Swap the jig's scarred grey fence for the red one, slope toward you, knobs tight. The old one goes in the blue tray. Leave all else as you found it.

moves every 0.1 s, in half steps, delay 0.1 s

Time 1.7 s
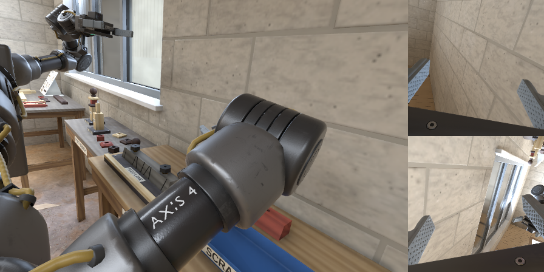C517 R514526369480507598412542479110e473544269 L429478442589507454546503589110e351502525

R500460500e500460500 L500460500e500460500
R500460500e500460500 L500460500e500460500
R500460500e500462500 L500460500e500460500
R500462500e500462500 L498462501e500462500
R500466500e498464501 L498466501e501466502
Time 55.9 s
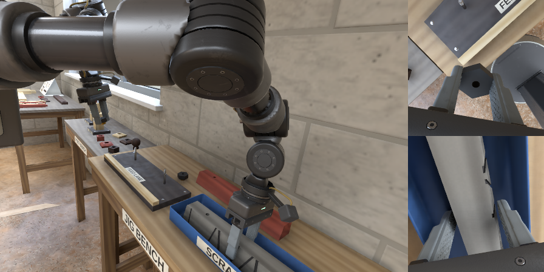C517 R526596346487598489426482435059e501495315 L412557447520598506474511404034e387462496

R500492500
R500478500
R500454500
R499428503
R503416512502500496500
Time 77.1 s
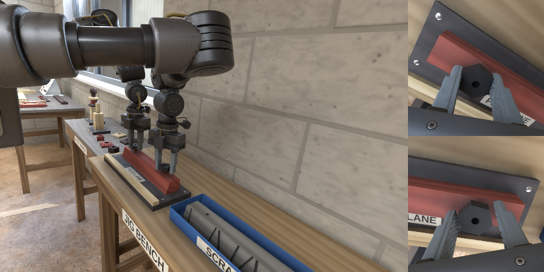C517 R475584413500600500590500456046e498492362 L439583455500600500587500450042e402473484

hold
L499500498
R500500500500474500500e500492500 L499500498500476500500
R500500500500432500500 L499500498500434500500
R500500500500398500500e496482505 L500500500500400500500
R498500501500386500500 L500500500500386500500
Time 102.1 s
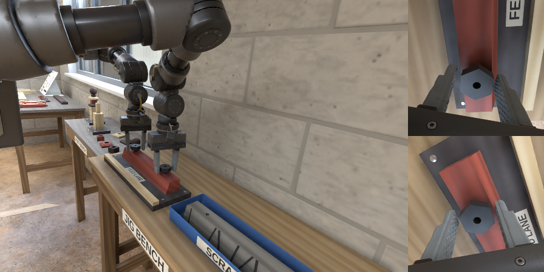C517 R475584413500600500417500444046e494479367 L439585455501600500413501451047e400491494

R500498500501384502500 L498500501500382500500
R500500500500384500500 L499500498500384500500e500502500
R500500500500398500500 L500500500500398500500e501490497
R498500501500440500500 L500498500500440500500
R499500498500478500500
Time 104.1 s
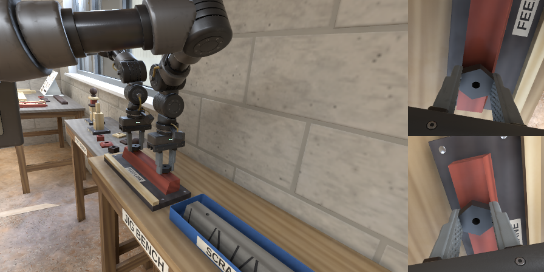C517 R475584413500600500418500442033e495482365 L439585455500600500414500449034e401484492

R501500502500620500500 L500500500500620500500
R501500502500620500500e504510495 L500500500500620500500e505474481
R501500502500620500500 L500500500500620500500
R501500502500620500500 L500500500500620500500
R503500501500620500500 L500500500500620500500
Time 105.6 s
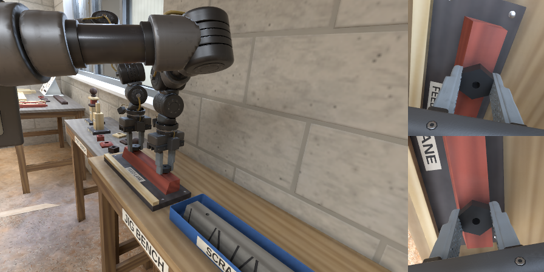C517 R475585413500600500574500568033e498490363 L439585455500600500579500561034e403474484

R502500499500556500500 L500500500499556498500
R502500499500548500500 L500500500500550500500
R502500499500544500500 L500500500500544500500
R502500499500530500500 L500500500500530500500
hold
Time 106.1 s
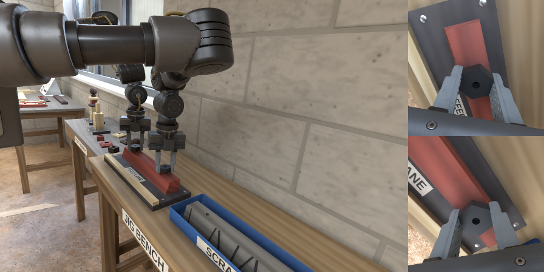C517 R475585413500600500596500528033e498491363 L439585455500600500598500520034e402474484

R502500499500508500500
hold
hold
R502500499500504500538 L500500500500504500538
hold
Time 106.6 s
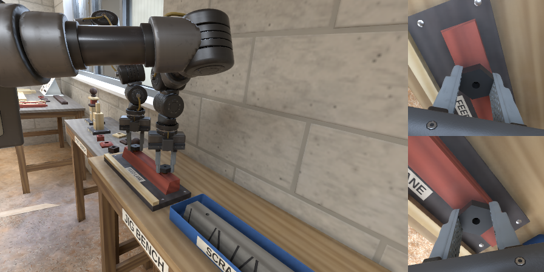C517 R475585413500600500597500523033e498491362 L439585455500600500599500515034e402474484

hold
R500500500500504500500
hold
hold
L500500500
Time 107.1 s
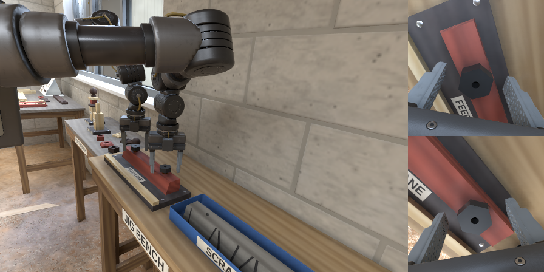C517 R475585413500600500598500521071e498491362 L439585455500600500599500514072e402474484

hold
R500496500 L500496500
R500488500 L500486500
R499472498 L497470499501500497500
R498452497503500498500e494448490 L489450497501500494500
R493432493507500493500e490424480 L476430496501500490500
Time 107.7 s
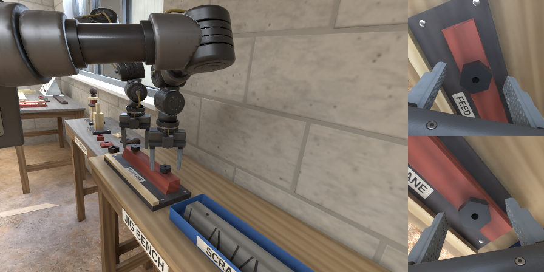C517 R475581413500600500598500521071e498490362 L439581455501600500599499514072e402472484

R487416487513500487500e491418466 L460416492503500482500
R481412481518500484500e490428457 L444414490503500475500
R482410478523500481500 L437414489506500471500
R484420477522500482500 L443424491505500474500
R487442482517500485500 L455444492504500479500
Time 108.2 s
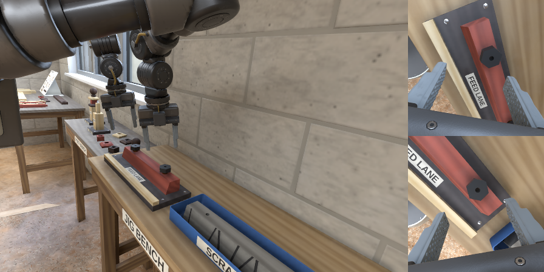C517 R472561409512598515597485520071e496472354 L428561453520598503597480513072e388455489

R492466491509500492500 L474466495502500487500
R497486499 L490484499
R501496502502500499500
hold
hold
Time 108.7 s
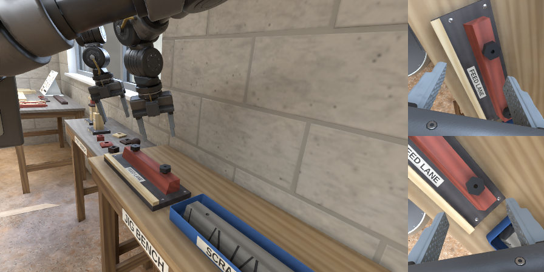C517 R470554407518596521596478519071e494465349 L423555452527596505595472513072e380447489

hold
hold
hold
hold
hold
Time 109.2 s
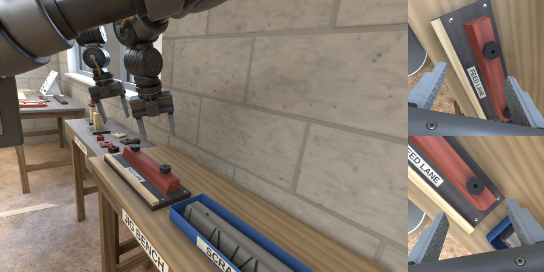C517 R470554407518596521596478519071e494465349 L423555452527596505595472513072e381447489

hold
hold
hold
hold
hold
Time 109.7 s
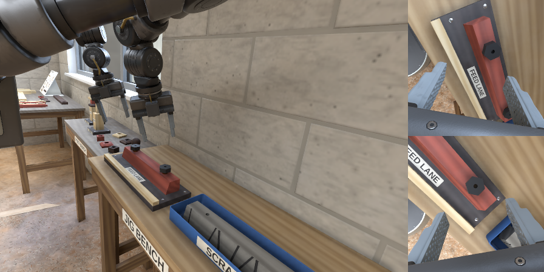C517 R470554407518596521596478519071e494465349 L423555452527596505595472513072e381447489

hold
hold
hold
hold
hold
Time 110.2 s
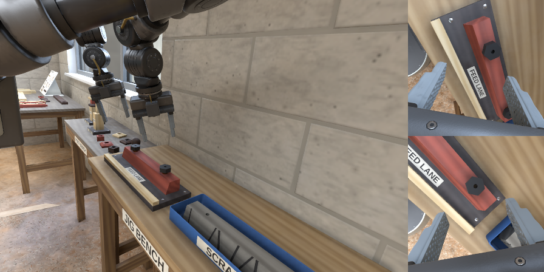C517 R470554407518596521596478519071e494465349 L423555452527596505595472513072e381447489

done
